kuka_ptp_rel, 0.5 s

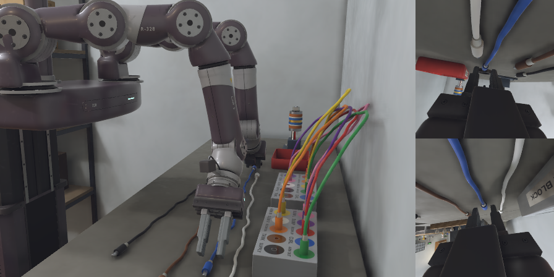R joints -22 83 -7 92 -59 49 -15, 443 -187 913, 1 -70 -72, 100 2 0, 27. L joints 14 80 0 95 -98 47 -6, 421 448 913, -2 74 -67, -100 -3 0, 27. Torso joints 886. Base. Camera 612 -810 1257, -27 94 -20, 96 27 0

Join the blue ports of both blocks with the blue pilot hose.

R: PTP_REL {A1 1.80, A2 2.18, A3 0.59, A4 -1.75, A5 -2.37, A6 -0.80, A7 0.92}
L: PTP_REL {A1 1.98, A2 2.73, A3 -0.04, A4 -3.16, A5 -1.72, A6 -0.27, A7 -0.72}
